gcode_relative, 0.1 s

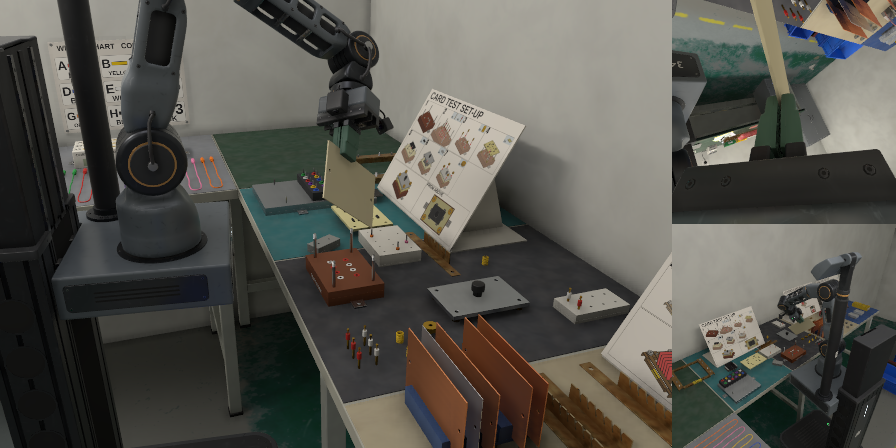R 385 -63 273, -20 -64 -74, 76 -58 29, 1. Base. Camera 205 -999 557, 16 90 -40, 98 -17 -1

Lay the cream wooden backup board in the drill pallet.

G91 G1 X-2.5 Y8.3 Z0.0 A-0.7 B1.6 C3.7 S0.3
